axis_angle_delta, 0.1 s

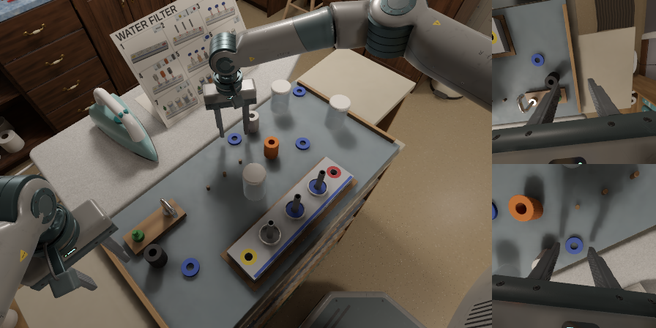R 747 -71 56, 0 0 -100, 59 81 0, 58. L 600 376 177, 0 0 -100, 0 100 0, 58. Base. Camera 304 285 738, 41 -37 -83, -70 -71 -3

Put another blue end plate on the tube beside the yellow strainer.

right position: 0.0 0.1 -0.8
left position: 0.0 0.0 0.0
base: 0.0 0.0 0.0
